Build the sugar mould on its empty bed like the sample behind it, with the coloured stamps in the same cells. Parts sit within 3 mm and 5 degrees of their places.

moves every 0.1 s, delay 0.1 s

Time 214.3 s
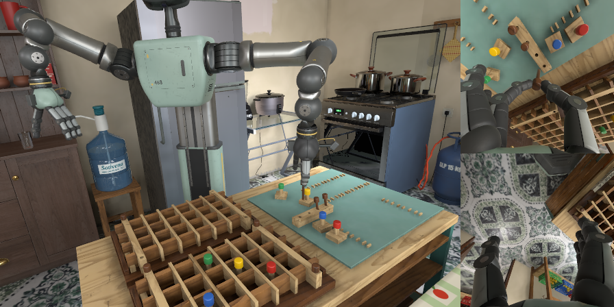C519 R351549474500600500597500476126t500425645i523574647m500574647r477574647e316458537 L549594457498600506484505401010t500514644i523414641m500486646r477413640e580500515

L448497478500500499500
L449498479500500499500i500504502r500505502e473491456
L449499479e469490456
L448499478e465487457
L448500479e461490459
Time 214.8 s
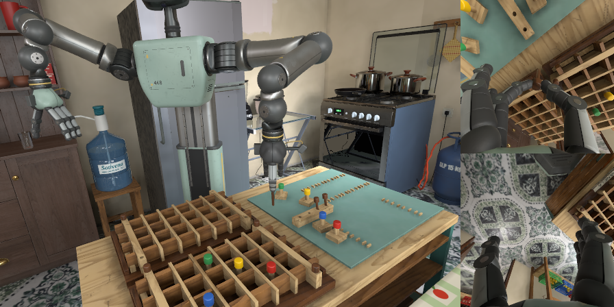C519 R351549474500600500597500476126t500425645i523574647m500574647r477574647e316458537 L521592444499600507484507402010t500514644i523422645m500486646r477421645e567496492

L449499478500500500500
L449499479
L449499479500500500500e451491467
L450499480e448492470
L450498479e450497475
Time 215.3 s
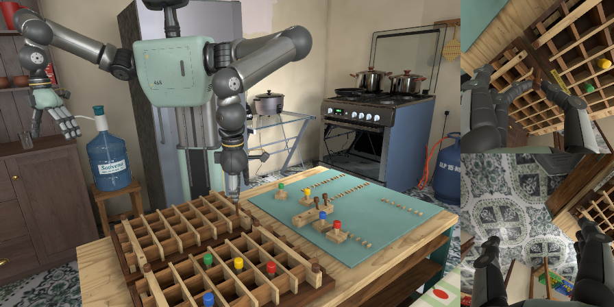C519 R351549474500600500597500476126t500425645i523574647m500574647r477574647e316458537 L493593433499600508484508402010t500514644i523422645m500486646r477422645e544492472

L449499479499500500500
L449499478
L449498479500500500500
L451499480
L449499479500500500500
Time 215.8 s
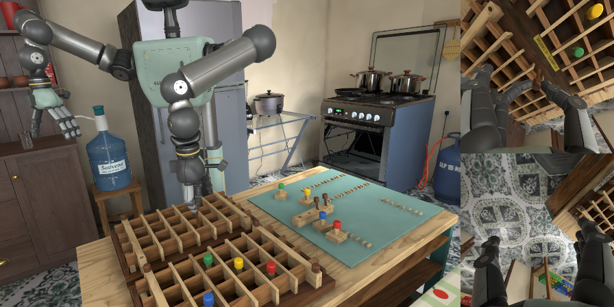C519 R351549474500600500597500476126t500425645i523574647m500574647r477574647e316458537 L466592420500600508484508402010t500514644i523422645m500486646r477422645e516492461

L450501479500500499500
L451503479
L456507481e421517512
L464511484e425524520
L475511488e443526520
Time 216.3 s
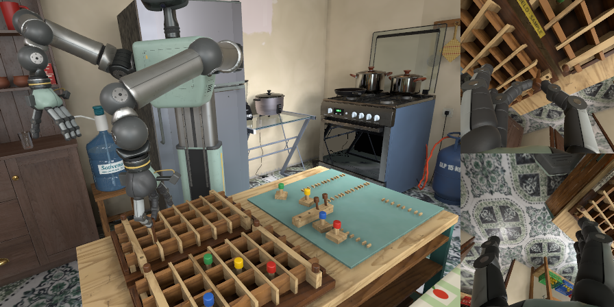C519 R350549474500600500597500476126t500425645i523574647m500574647r477574647e316458537 L439595409501599510484510402010t500514644i523422645m500486646r477422645e478499461

L487510495e469521513
L498507498e489512506
L502504501e496507503
L503500502499500501500e499504500
hold
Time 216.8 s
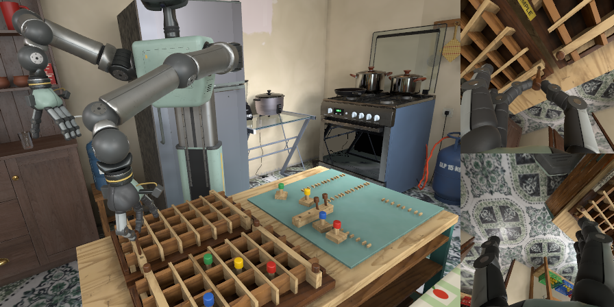C519 R351549474500600500597500476126t500425645i523574647m500574647r477574647e316458537 L431600405501600510484510402010t500514644i523422645m500486646r477422645e462506467

hold
hold
hold
L503499503
L506501504500499503500
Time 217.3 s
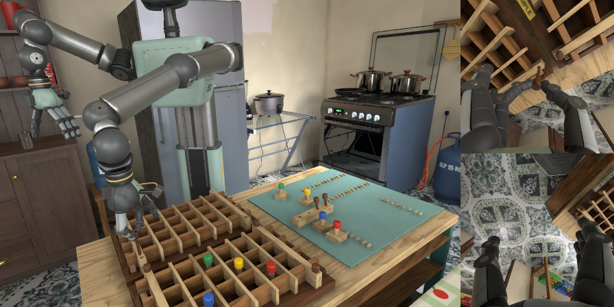C519 R350549474500600500597500476126t500425645i523574647m500574647r477574647e316458537 L431600405501600509484509402010t500514644i523422645m500486646r477422645e463506466

L507501504500499505500
L507500503500500504500
L503502503
L501503503
L501502503
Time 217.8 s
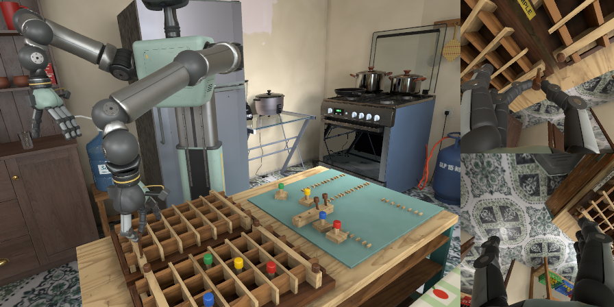C519 R351549474500600500597500476126t500425645i523574647m500574647r477574647e316458537 L433601405496600509483508402010t500514644i523422645m500486646r477422645e470505464

L501501503
L502502503
L503502502
L503502502
L502502503
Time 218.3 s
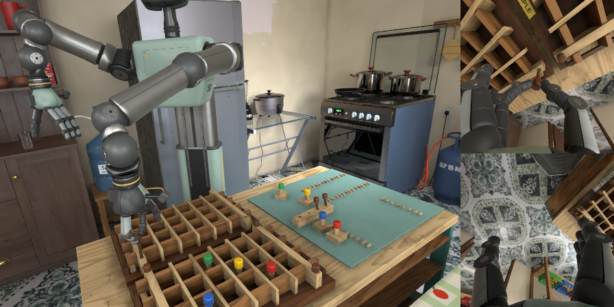C519 R350549474500600500597500476126t500425645i523574647m500574647r477574647e316458537 L432603405496600509483508402010t500514644i523422645m500486646r477422645e469506464

L502503503
L502504502
L502504502
L502504503
L502504503
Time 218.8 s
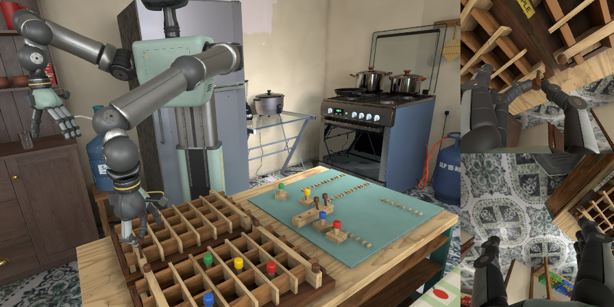C519 R350549474500600500597500476126t500425645i523574647m500574647r477574647e316458537 L432605405496600509484508402010t500514644i523422645m500486646r477422645e468508465

L502505503
L502505503
L502505503
L502504502
L502504502
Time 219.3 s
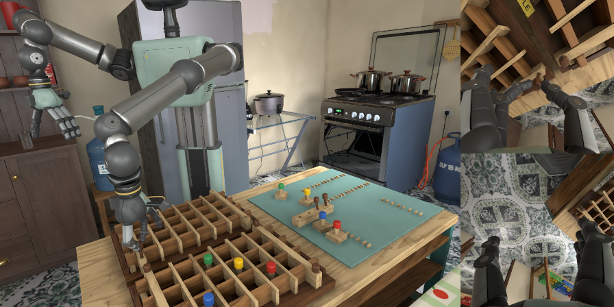C519 R350549474500600500597500476126t500425645i523574647m500574647r477574647e316458537 L432608405496599509484508402010t500514644i523422645m500486646r477422645e467511465

L502504503
L502504503
L502504503
L502505503
L502505503
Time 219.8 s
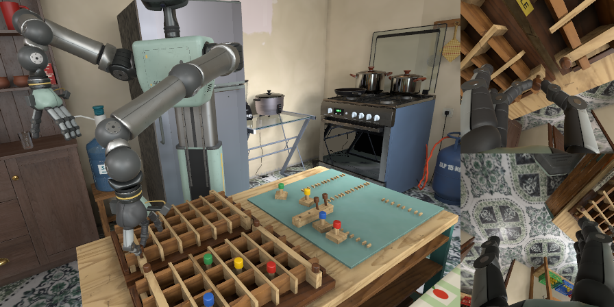C519 R350549474500600500597500476126t500425645i523574647m500574647r477574647e316458537 L432611405496599509484508402010t500514644i523422645m500486646r477422645e465513466

L502504503
L502504502
L502505502
L502505503
L502503503
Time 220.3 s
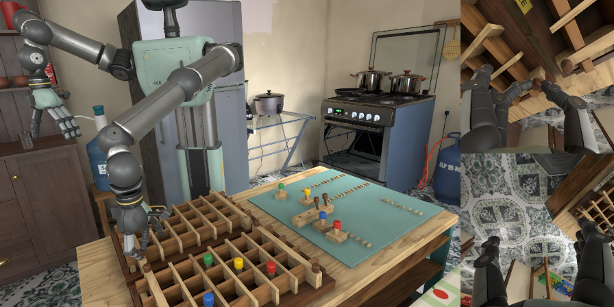C519 R350549474500600500597500476126t500425645i523574647m500574647r477574647e316458537 L432615405496599509484509402010t500514644i523422645m500486646r477422645e464517468

hold
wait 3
Lt500483493m500526487
L502497503t500494498m500511496e498504503
L502496503t500501500m500500501
L502496503m500499500
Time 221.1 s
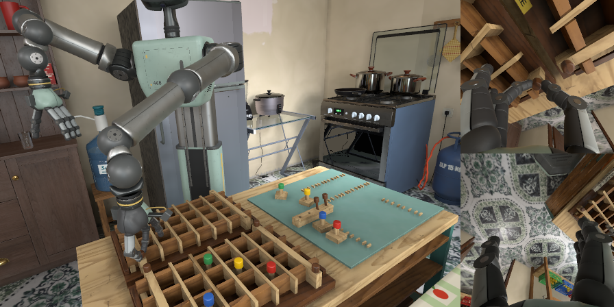C519 R350549474500600500597500476126t500425645i523574647m500574647r477574647e316458537 L432615405496599509484508402011t500515645i523422645m500486646r477422645e463518468

L503492503t500500499
L503487502t500500499m500500499
L502480502t500502499m500498499
L502476503t500503500m500497500
L503480504t500503500m500497500
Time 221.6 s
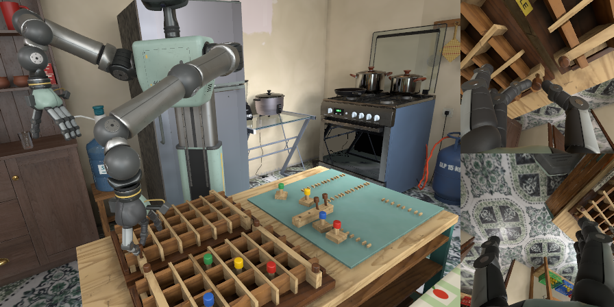C519 R350549474500600500597500476126t500425645i523574647m500574647r477574647e316458537 L432609405496600509484508402016t500517644i523422645m500483646r477422645e465514467

L503486504t500503500i500493496m500499500r500493497
Li500486492m500499500r500485492
Lt500502501i500486492r500484490
L501499503t500502501i500487491m500499501r500486490
Li500488491r500488491
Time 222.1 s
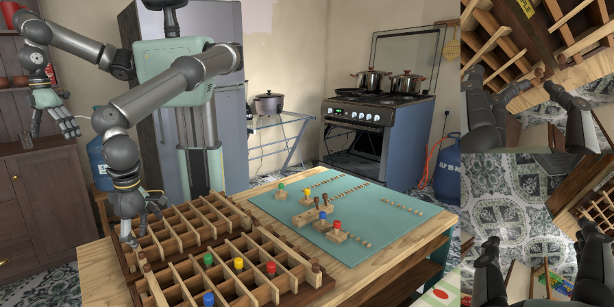C519 R350549474500600500597500476126t500425645i523574647m500574647r477574647e316458537 L432604405496600509484508402022t500520644i523410638m500481646r477409637e467509465

Li500490492r500493495
L503499503i500494495r500495497
Li500496497r500497498
R502497501 L503497503
R501491501e501494497 L502491503e496495502
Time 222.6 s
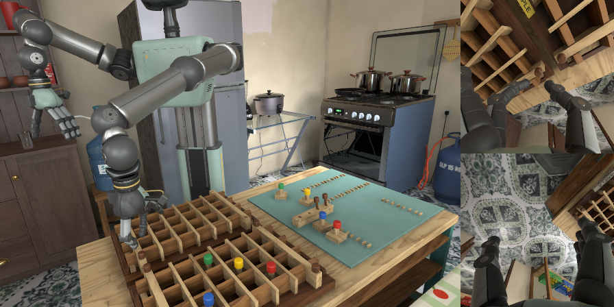C519 R350549474500600500597500476126t500425645i523574647m500574647r477574647e316458537 L432604405496600509484508402024t500521645i523398630m500480647r477398629e467509465

R501483501e501485496 L502483503e495488502
R502477501e501479497 L502476503e497481502
R502473502e502477498 L502472504e499477500
R502474501e502478498 L502474503e499478500
R502477501e502480497 L503478503e497482501
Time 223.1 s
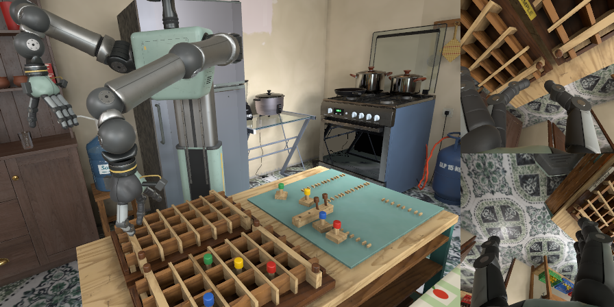C519 R350538474500600500597500476126t500425645i523574647m500574647r477574647e316449537 L432593405496600509484508402024t500521645i523397629m500480647r477398630e467500465

R501480501e501481496 L503481503e496484502
R501479501e501479497 L502479503e496482502
R501479501e501479496 L502478503e496482502
R502483501e501481495 L502483504e495486503
R502491501e501489495 L502491504
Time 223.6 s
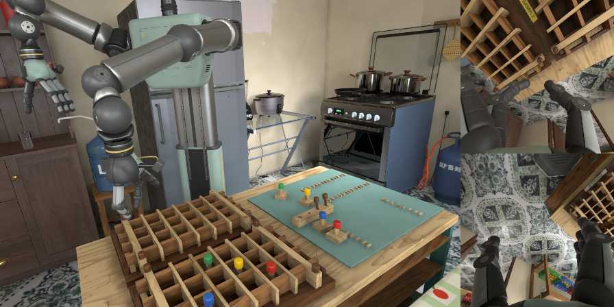C519 R350527474500600500597500476126t500425645i523574647m500574647r477574647e316438537 L432582405496600509484508402024t500521645i523397629m500480647r477398630e467488465

hold
hold
hold
hold
L507502505
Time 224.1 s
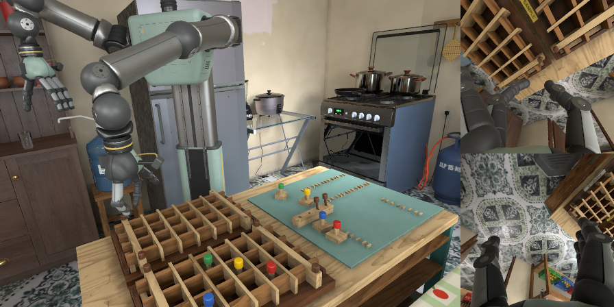C519 R350526474500600500597500476126t500425645i523574647m500574647r477574647e316435537 L432581405496600509484508402024t500521645i523397629m500480647r477398630e467486465

L512509507t500501500m500499500
L521519511500500499500
L529527515
L535531517499500499500t500501500
L538532518
